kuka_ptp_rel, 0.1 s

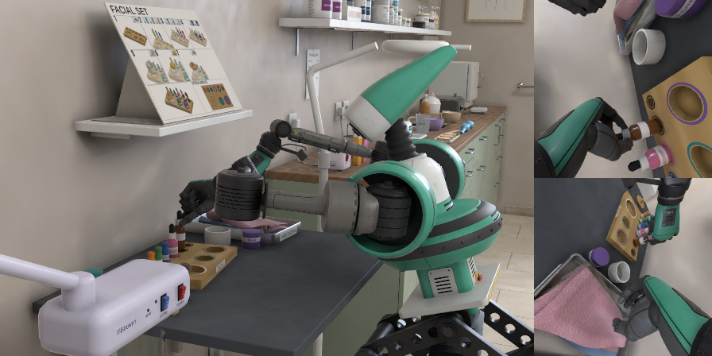R joints 104 62 -71 98 -88 72 130, 616 -261 892, 34 -28 -90, 25 95 -20, 26, tips 15 26 124, 21 68 125, 4 67 125, -13 67 122, -27 70 109. L joints 114 25 -94 99 37 -73 18, 669 28 882, 56 52 -65, -67 74 1, 7, tips 15 -30 124, 16 -60 126, 6 -45 63, -10 -43 56, -22 -42 50. Torso joints 111. Base. Camera -240 1652 1343, 38 -91 -18, -92 -39 2

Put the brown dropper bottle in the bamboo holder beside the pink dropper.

L: PTP_REL {A1 -0.06, A2 -0.12, A3 -0.03, A4 -0.19, A5 0.15, A6 -0.03, A7 -0.17}
L: GRIP(0.0)
